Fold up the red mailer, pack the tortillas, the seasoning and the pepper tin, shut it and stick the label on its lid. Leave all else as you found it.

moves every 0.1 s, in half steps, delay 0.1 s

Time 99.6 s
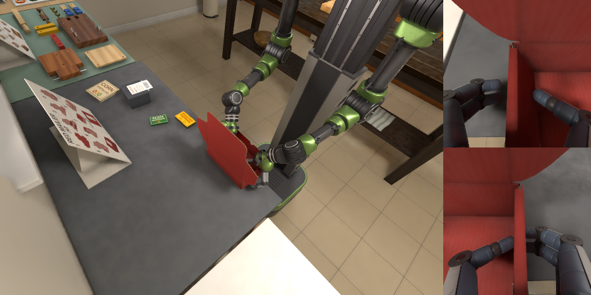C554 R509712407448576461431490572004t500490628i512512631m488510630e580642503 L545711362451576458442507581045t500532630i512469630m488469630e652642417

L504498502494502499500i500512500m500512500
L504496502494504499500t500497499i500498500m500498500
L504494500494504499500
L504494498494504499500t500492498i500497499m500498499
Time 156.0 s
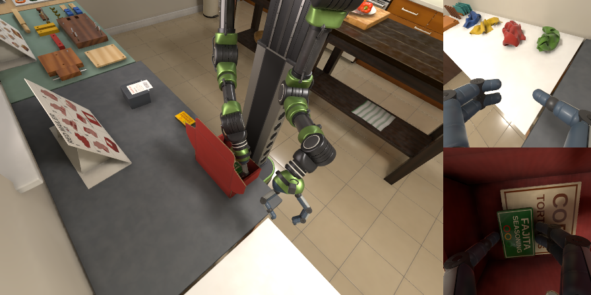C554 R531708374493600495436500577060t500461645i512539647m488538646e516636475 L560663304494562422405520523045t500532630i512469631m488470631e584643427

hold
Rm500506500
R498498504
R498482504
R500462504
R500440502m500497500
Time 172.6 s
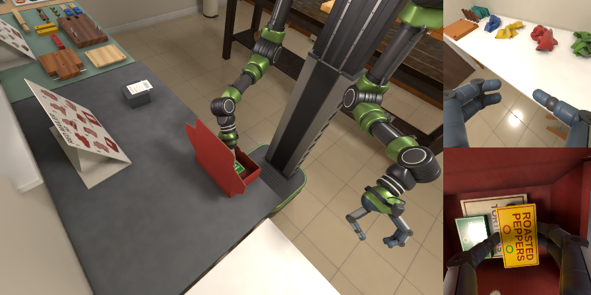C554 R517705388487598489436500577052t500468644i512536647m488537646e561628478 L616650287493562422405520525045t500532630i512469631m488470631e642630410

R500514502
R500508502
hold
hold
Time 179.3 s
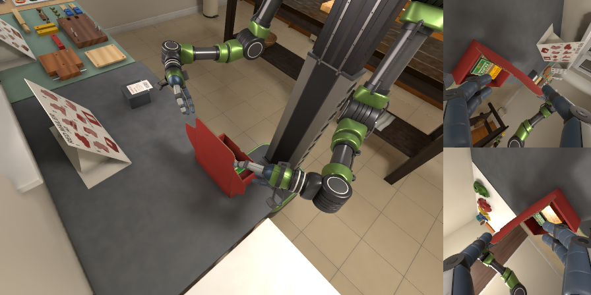C554 R480647399537564433511568572084t500449646i512550647m488549647e542624482 L533647336441564549427431502083t500551646i512450647m488450647e625624382

hold
hold
R502498500
R502498498
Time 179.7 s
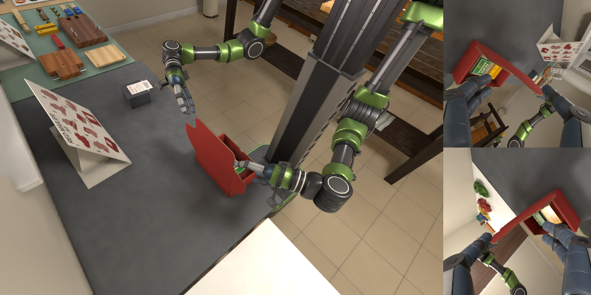C554 R480647399537564433511568572084t500449646i512550647m488549647e542624482 L533646336441564549427431502083t500551646i512450647m488450647e625624382

hold
hold
hold
R522504480 L482506524
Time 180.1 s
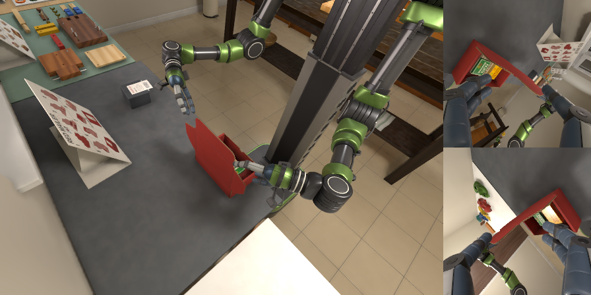C554 R480647398537564433511568572084t500449646i512550647m488549647e542624482 L533646336441564549427431502083t500551646i512450647m488450647e625624382

R542510457 L463512546
R554514440 L450516563
R556514438 L449514566
R554512440498498502500 L452512563498502502500
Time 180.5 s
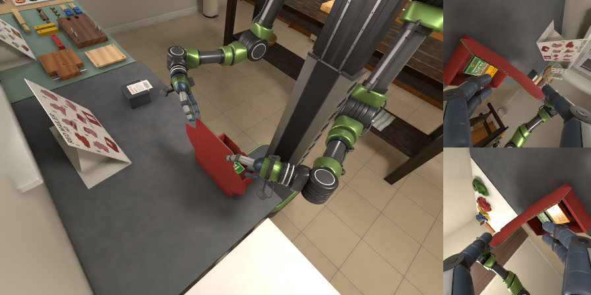C554 R487649391537564433511568572084t500449646i512550647m488549647e545625481 L526649344441564549427432502083t500551646i512450647m488450647e624625385

R551510446496494504500 L458510559494506505500
R536504464491484513500 L474506543489516511500
R522502484486476520500 L489502527484524518500
R514500499483472526500 L501498514478528522500
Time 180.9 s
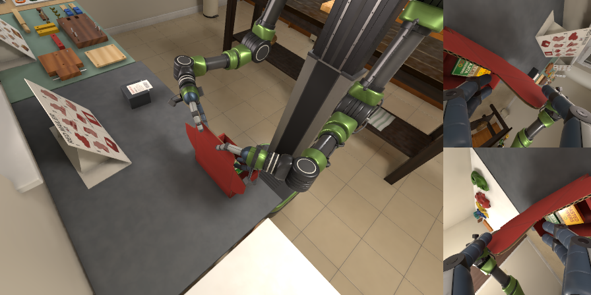C554 R495650382538564434503571571084t500449646i512550647m488549647e548626479 L519651353442564550430429510083t500551646i512450647m488450647e623626388

R513500505481472528500 L505500512476528523500
R515502508479476532500 L511502513472522525500
R519506512479482534500 L514506517471518527500
R524510514480486536500 L516508518467514528500
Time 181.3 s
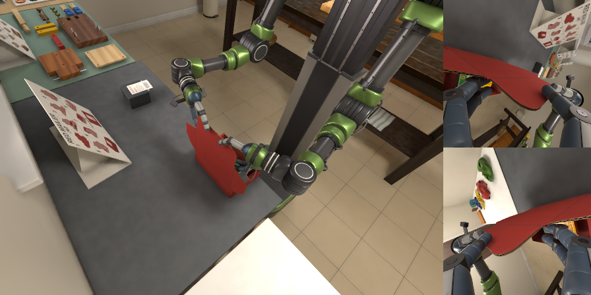C554 R497651382537563432479577560084t500449646i512550647m488549647e546625478 L520651355440563549444423531084t500551646i512450647m488450647e621625386

R523512512480486538500 L516512518466514526500
R521518508484484540500 L514518519464516524500
R519524506486482542500 L510524517464518522500
R517530504490484543500i500501500 L508532515462516518500
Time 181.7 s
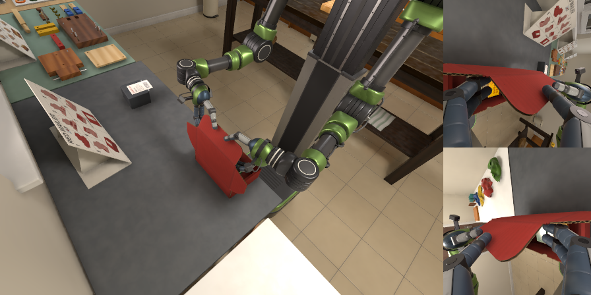C554 R501653385528563427456576548084t500448646i512549647m488549647e549626480 L523653358434563541460425552084t500551646i512451647m488450647e624626390

R515534505494490543500t500501500 L507536513459510514500
R511536505502500542500t500502500 L507536509456500507500t500499500
R505534510508508541500i500502500 L510532503458492500500
R492526519516514537500 L517526490461486492500i500498500
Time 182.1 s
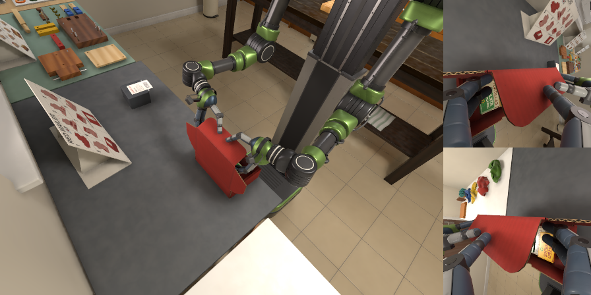C554 R503659385514567427436563545085t500447645i512549647m488549647e554627482 L524659360430567527468437571085t500553645i512451647m488450647e627627393

R481518528519518530500t500503500 L524518477468482485500
R473510533520520522500t500504500 L527510467474480483500t500497500
R471504531520518516500 L525504465480482484500t500496500i500502500m500502500
R478502522513514509500t500505500i500499500 L518502476487488489500t500492500i500505500m500505500
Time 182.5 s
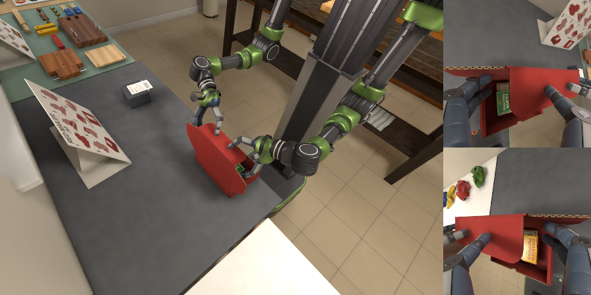C554 R499662390494575434432545557086t500447645i512550647m488549647e560629486 L528662355435575507456455577087t500554645i512450647m488450647e632629399

Lt500491501i500506500m500506500
R498500504502502502500 L504502498t500498501i500498500m500498500
hold
R502500502t500503501
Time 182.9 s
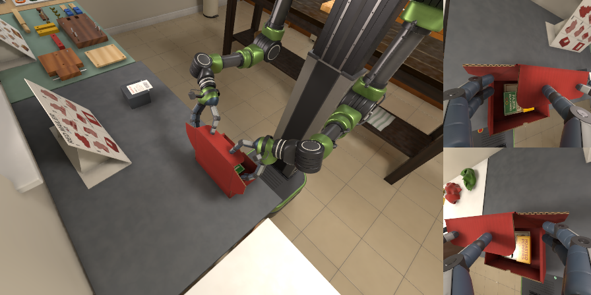C554 R496662392490577438433541562083t500449645i512550647m488549647e561629487 L529662352437578501451459577081t500551646i512453647m488453647e633629400

R502500502502500502500 L502500502498498498500
R502496502509504511500 L500496502489498493500t500499500
R502490500518508520500 L498490504476496486500
R502484500525508530500t500502500 L498484504468496481500
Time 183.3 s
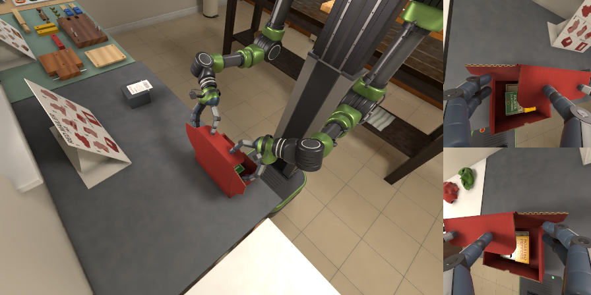C554 R497662392486579440432537564083t500450646i512550647m488549647e562629487 L529662352439579498450463578085t500552646i512450647m488450647e634629401

R504480500528506533500 L500482504464494480500
R502478500526500534500 L500480502462498482500
R500480500524494534500t500501500 L498480500460504484500
R498482498522486534500 L496482498462512486500t500498500
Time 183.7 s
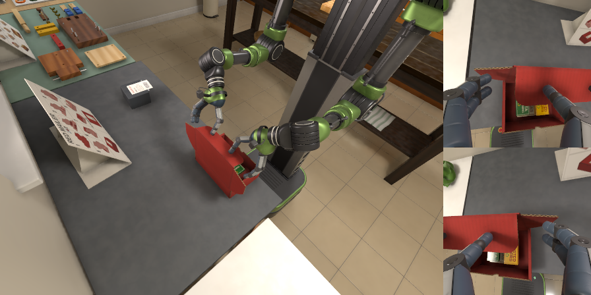C554 R497659392469583454429512569082t500450645i512550647m488549647e565630488 L530659352448583478445488583085t500552646i512450647m488450647e634630403

R494484497517480532500 L496484496465520488500
R490490497513472527500 L497490490471528493500
R484496502506466519500 L498496482479534496500t500497500
R477500506501462510500t500500501 L501500476490538501500
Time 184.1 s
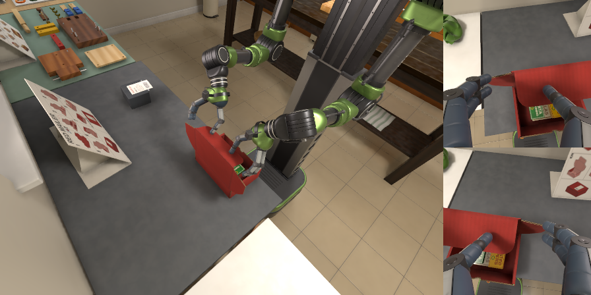C554 R495656392459580456420491559083t500450645i512550647m488549647e564629486 L529656351450580468457509590085t500552645i512450647m488450647e633629403

R473502509498460500500 L503502472498540504500
R471502507493462491500 L501504470511538505500
R473506507490466483500t500501500 L501506472519536506500
R476508504489468475500 L499508474527532505500
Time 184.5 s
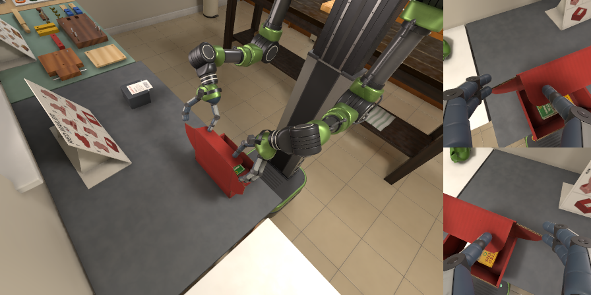C554 R490657393472579446408493538084t500449646i512550647m488549647e558628483 L529657346441579482480507598084t500551645i512450647m488450647e628628397

R480512504489470473500 L500512478529530505500
R484514504487472471500 L500514484531526507500
R490516503485476471500 L503516490531524509500
R494516503483482468500 L503516494533518511500
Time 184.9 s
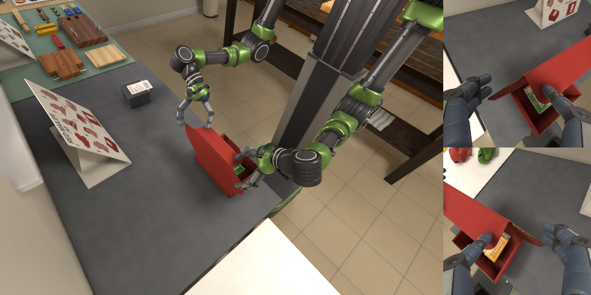C554 R487659393496577437403512520084t500449646i512550647m488549647e547625478 L528659343437577508498488599084t500551645i512450647m488450647e622625387

R498516502480488466500 L502516496537512512500
R498516504480496464500t500502499 L502518498539504512500
R498516504482500466500 L502516500537500510500
R500512502489502475500 L502512500525498505500
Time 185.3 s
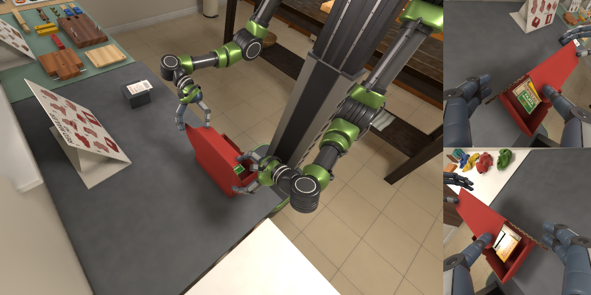C554 R487662393517567428407535511084t500449645i512550647m488549647e538622476 L528662343433568530507465593084t500551645i512450647m488450647e618621378

L502506500512500503500
Lt500498501
hold
Rt500501501
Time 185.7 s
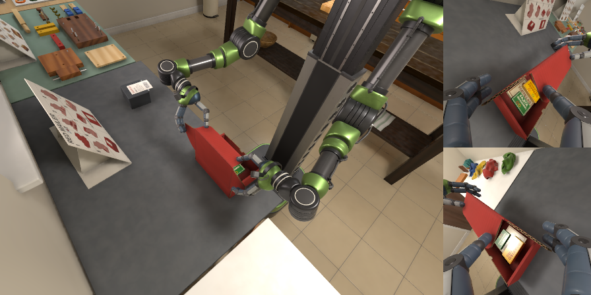C554 R487663393522564426410543510084t500449645i512550647m488549647e535620475 L528663343431563536507457590085t500552646i512450647m488450647e617620375

R502498502502502502500 L502500502498498498500
R508500503511510505500 L505502508495488488500
R514502503523520506500 L508504515490480477500
R520506502531526507500 L508504519485472471500
R520504502533530509500 L506504521485470469500t500498500
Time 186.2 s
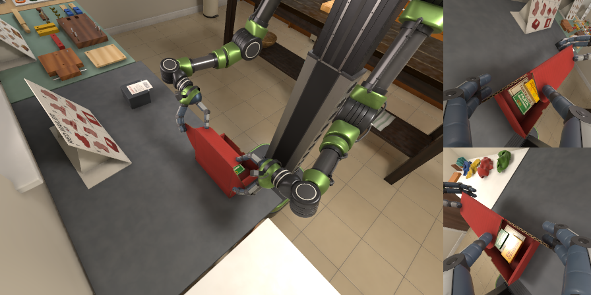C554 R488664393517569429410540518083t500449646i512550647m488549647e539622477 L529664343434569530499459591084t500551646i512450647m488450647e619622378

R518506500533532509500 L504506520485468469500
R516508498531534507500 L500508518485466469500
R514510495531534507500 L495510515487466471500
R514510495531534507500m500500499 L495510515487464471500t500500499m500501500
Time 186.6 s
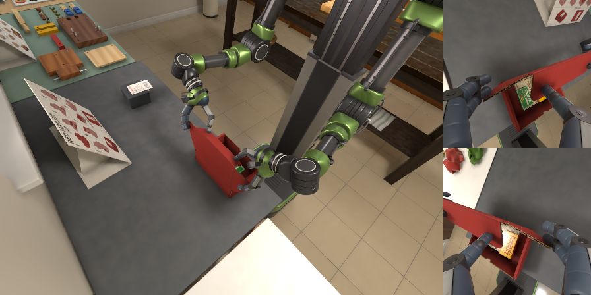C554 R490665394501582443414530542084t500449646i512550647m488550647e548626479 L530665346444582512475470592083t500550646i512450647m488449647e623625388

R513508493531536505500 L495508513489464471500
R514506495526536503500 L495508515489462475500t500501500m500502500
R522502496514534503500t500499500 L499502524495466486500
R534498498500530500500m500498500 L504498536500470500500m500503500
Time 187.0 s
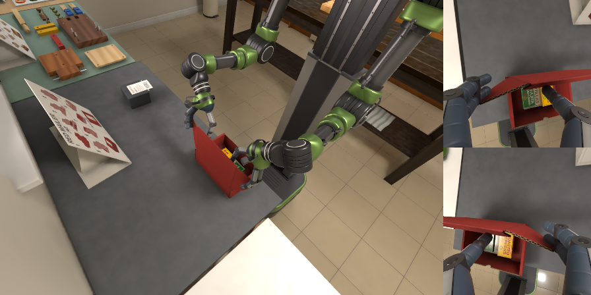C554 R492667393488591461425517564084t500450646i512550647m488552646e553627480 L529667347459591496451483586084t500550645i512450647m488449647e624627393

R546494499483522496500 L507494546508478515500
R550488499469514493500m500496501 L509490549513486527500t500501500m500505500
R548486495461506490500m500494501 L505486548516492537500m500506500
R542488494459502488500 L500486542518498538500
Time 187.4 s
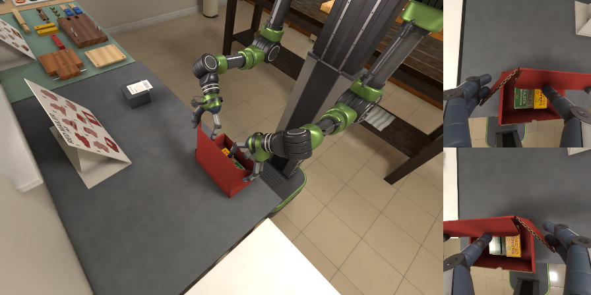C554 R499666392484589458436523573086t500449646i512550647m488554646e561629485 L530667354456589492440477577085t500550645i512450647m488447646e631629400

R540494494463496492500m500492501 L500494542516504535500m500506500
R542502496469492495500 L504500540511508529500m500507500
R532502499m500493500 L505502530506506517500
Rm500493500 L504502518
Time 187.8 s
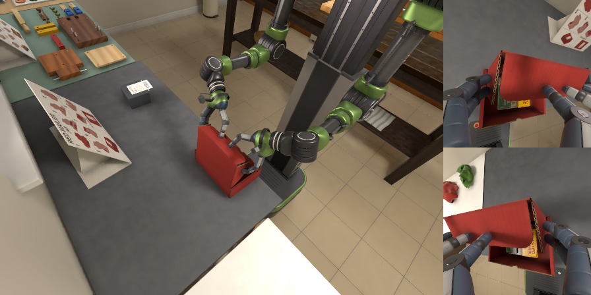C554 R506665391489578438436542564085t500449646i512550647m488552647e568630491 L530665362437578501448458575085t500551645i512450647m488449646e638630406

Li500501500m500506501
R502500500498500500500
R502500500
Lm500504500
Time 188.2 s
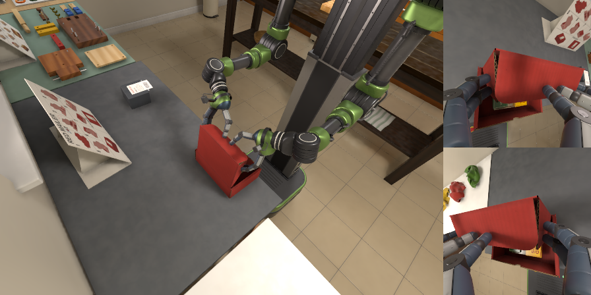C554 R508665390490576435436545562084t500449646i512550647m488549647e569630492 L530665364435576502451455575084t500551645i512449647m488451647e640630407

Li500502500m500503500
Rm500497501 L502498502502502500500
L500496498514506495500m500502500
Rm500497500 L497494494527510489500
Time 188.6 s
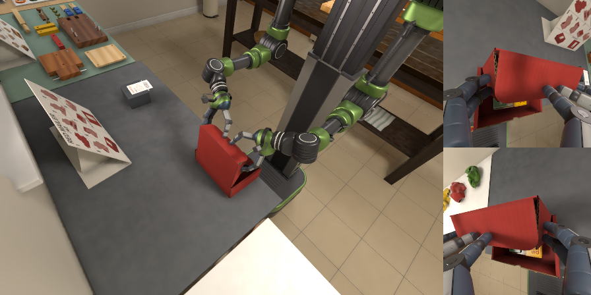C554 R508665390490575435436545562084t500449646i512550647m488549647e569630492 L530665364435576504451455575083t500551645i512450647m488452647e639630407

Rm500497500 L497492490537510486500
Rm500498500 L497490486539506488500i500502500m500501500
L498488484538494494500
L498488484536482500500
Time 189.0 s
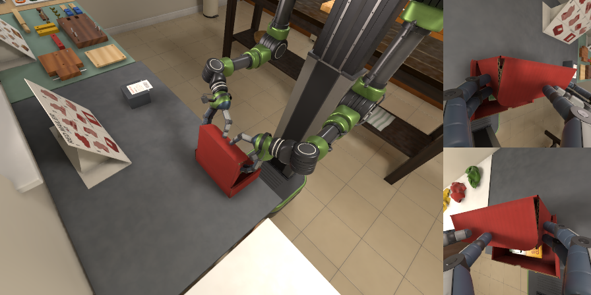C554 R508665390490575435436545562084t500448646i512550647m488549647e569630492 L529664362441577523451443566083t500551645i512450646m488452647e633629400

L498490484531472505500
Rt500501500m500499500 L501492486527468507500m500501500
L501494486523464508500
L500496484523462506500i500499500
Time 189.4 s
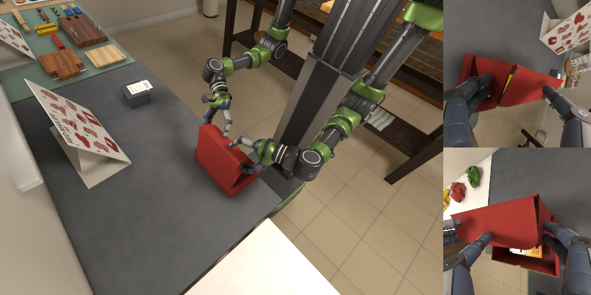C554 R508665390490575435436545562084t500448646i512550647m488549647e569630492 L529662359435571527443431545084t500551645i512451646m488450646e633629400

Rm500499500 L500498482520462502500
L498498482518462500500
L496498482518462496500
L496498484517462492500
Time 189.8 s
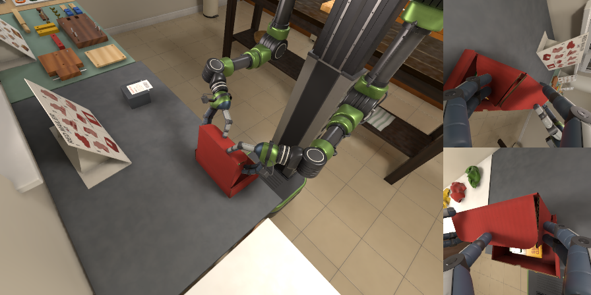C554 R508665390490575435436545562084t500449646i512550647m488550647e569630492 L528662356429567520436426521084t500551645i512450646m488449646e637630404

Rm500499500 L495502488514468482500
L493506495507474473500
L490508501498488466500m500503501
L489510509492502465500
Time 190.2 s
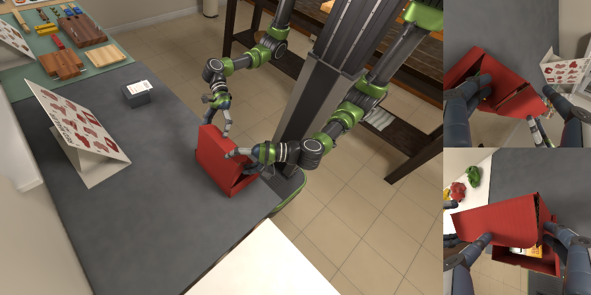C554 R508665390490575435436545562084t500449646i512550647m488550647e569630492 L527663354435575512425434503084t500551645i512450646m488449646e639630406

L489508513487516467500m500503501
R502500502m500499500 L493508515485524473500
R507504505500498500500 L500508518484528484500m500502500
R511508511500494502500 L508508521487526495500
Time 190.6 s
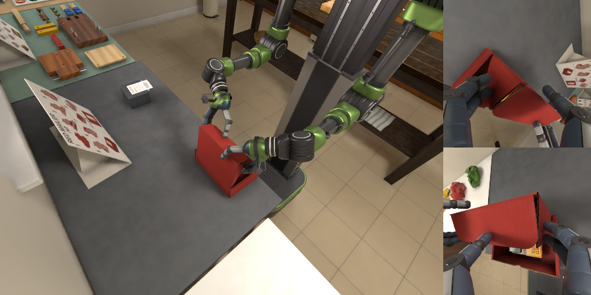C554 R508665391490575435436545562085t500449646i512550647m488550647e569630492 L526665355451587511415450515083t500551645i512450646m488451647e635630403

R516512514498492504500 L512508523488524501500
R518512516498492504500t500502500 L515508525490522505500m500501500
R520516518499492506500 L519510524493520509500
R522520520499490506500 L525512524497516512500m500501500
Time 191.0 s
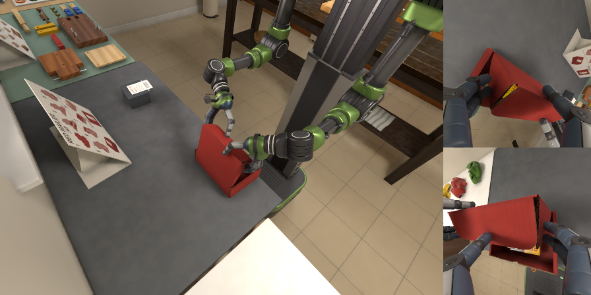C554 R511667393491575434432544559085t500448645i512550647m488550647e571630494 L528666359453587512418452531084t500551645i512450646m488450647e634630403

R524524520499490508500 L527516523500516516500
R524526520501490508500 L529518523500516516500
R522526520501490508500i500498500 L527520523500516516500t500499500
R520528520501488508500m500499500 L524522522499516514500
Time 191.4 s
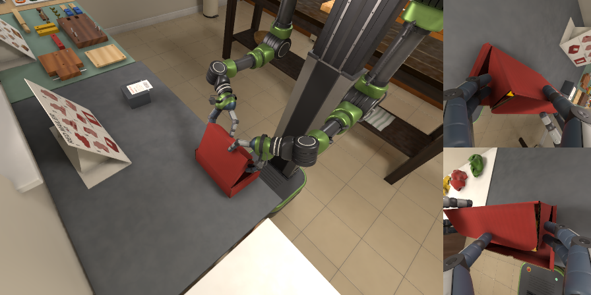C554 R515671396492574434426540554085t500449645i512551646m488550647e574630496 L532669363446583516427445540085t500552645i512450646m488450647e638630406

R520530518501490508500m500501500 L524524520499518512500
R518532516501490508500m500501500 L522524520497518512500
R518534516503490508500i500497501 L522526520497518510500
R516534514505490508500 L520526518497518510500m500503499
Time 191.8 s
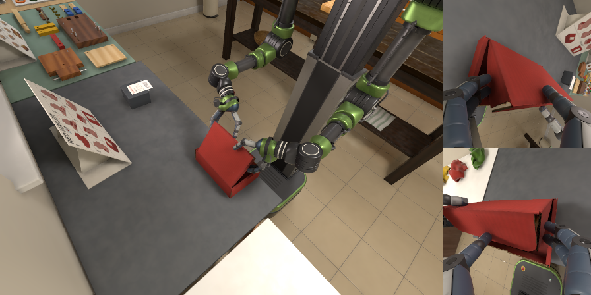C554 R518677400492574433421536549085t500449645i512551646m488550647e576630498 L536674367441578521436439548085t500551645i512450646m488449647e640630407

R515534512507490507500 L518528518497520510500
R513534511507488507500i500496500 L518528516497520508500
R513536511509488507500 L516530514495520507500t500499501m500503500
R511534509509490507500i500495500 L513528513495520507500
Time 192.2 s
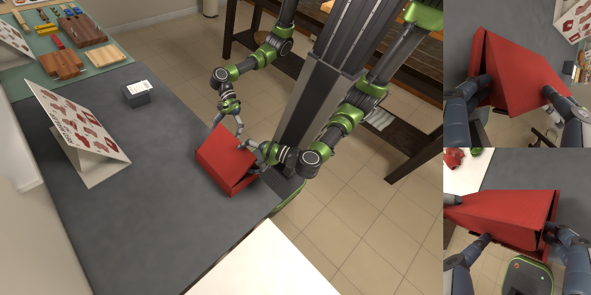C554 R521683402493576436416530545085t500449645i512551647m488550647e577630498 L539679370440575527446437556084t500551645i512450646m488449646e640630407

R507524505 L509520511496514504500m500503501
Rt500502500
L502502504m500504501
hold
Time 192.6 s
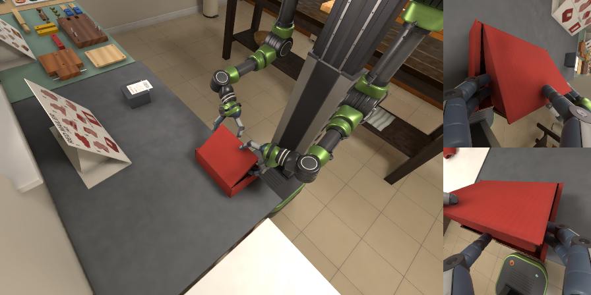C554 R522687403493578438414527543084t500449645i512550646m488550647e576630498 L541682371440574530452437561084t500551646i512449646m488450646e639630406

hold
R501498510505508510500 L504494502487502491500t500500499
R500496518512514517500 L508490503474504485500i500501500
R504494520516520522500i500496501 L508486503466504479500
R505494514517522524500t500501500 L508486503465502477500
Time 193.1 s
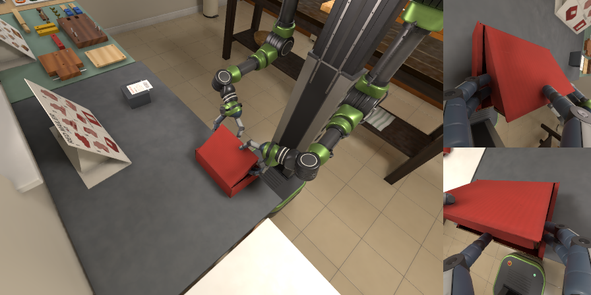C554 R521687404487580441415521547084t500449645i512550646m488550647e579630500 L541681371443579525450443565084t500551645i512450646m488450647e640630407

R509498509517524526500i500500501 L506486503463502478500
R509502507517524526500i500503500 L506488503463504478500t500498500m500502500
R511506505517522526500 L507492505463504478500m500499500
R509506505517522526500i500502499 L507494505465504477500m500498500
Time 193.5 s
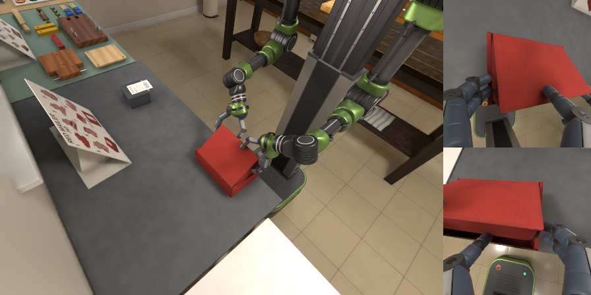C554 R522687407467582453420502560083t500449645i512548647m488550647e583629507 L543680371456589507445466576084t500552645i512450646m488453647e642630409

R513506505517522524500 L507496507463502478500m500497500
R512504503515522525500t500501501 L507498507465502477500t500498501
R512508503 L509504509476502484500
R511510505 L509512507t500497501
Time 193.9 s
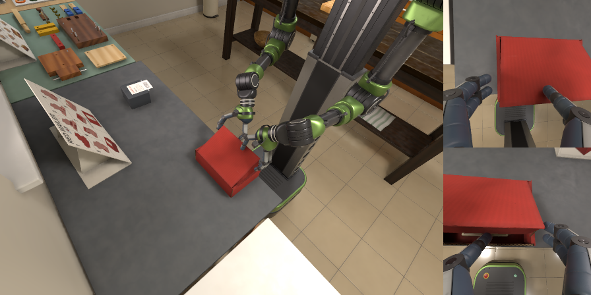C554 R523688408449580468430483570084t500449645i512550647m488550647e582628512 L544679371469594488443492582085t500552645i512450646m488450647e644630410

R509512507500502502500 L509518507
R509512507 L509520507
R509508505 L509518505t500497500
R507502505 L509516505
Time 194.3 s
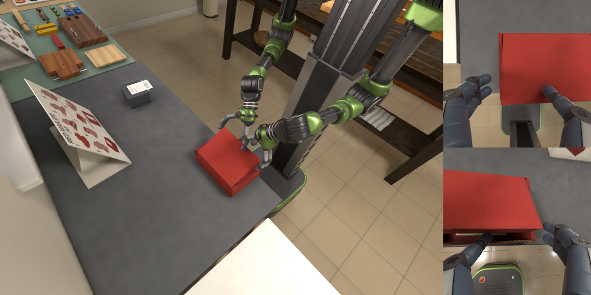C554 R525691409445578470433480571084t500450646i512550647m488550647e582628514 L545681372472595483443498582084t500552646i512450646m488450647e645630411

R504500504t500500499
hold
hold
hold
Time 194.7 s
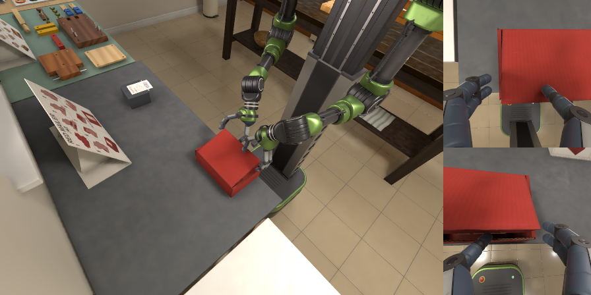C554 R526691409445578470433480571084t500450645i512550647m488550647e582627514 L546683373472594483443498582083t500550646i512450646m488450647e646630412

R516496518t500499500 L507510507498498500500
R528492539 L511520511
R530484555 L514530515500498500500t500499500
R518476560 L511536513
